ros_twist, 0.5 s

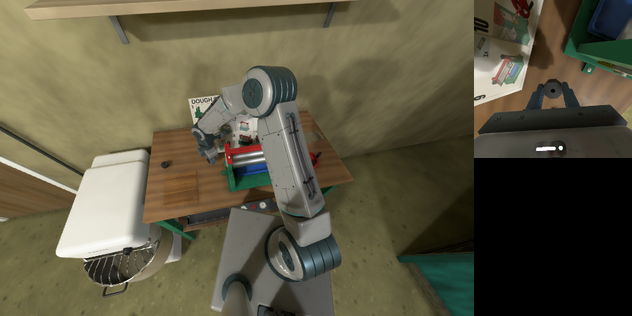R 404 387 51, 1 1 -100, -67 -74 -1, 36. Base. Head 11 56. Camera -7 164 734, 54 11 -83, 20 -98 0

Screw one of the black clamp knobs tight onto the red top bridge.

twist: {linear: {x: -0.076, y: -0.074, z: 0.248}, angular: {x: 0.01, y: 0.01, z: 0.25}}
gripper: {position: 0.027}
cmd_vel: {linear: {x: 0.000, y: 0.000}, angular: {z: 0.000}}
head: {pan: 0.00, tilt: 0.00}
